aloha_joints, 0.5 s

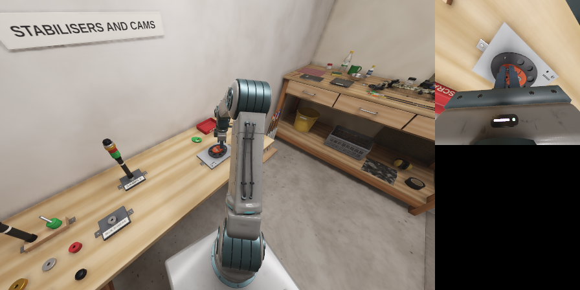R joints 37 33 14 99 -9 49 -77, 529 -233 51, 0 1 -100, -84 54 1, 7. Torso joints 447. Base. Camera -5 108 644, 63 -37 -68, -51 -86 0
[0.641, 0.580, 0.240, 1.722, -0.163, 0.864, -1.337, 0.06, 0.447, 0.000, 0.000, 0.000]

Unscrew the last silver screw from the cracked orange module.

[0.834, 0.626, 0.512, 1.718, -0.369, 0.904, -2.315, 0.00, 0.447, 0.000, 0.000, 0.000]
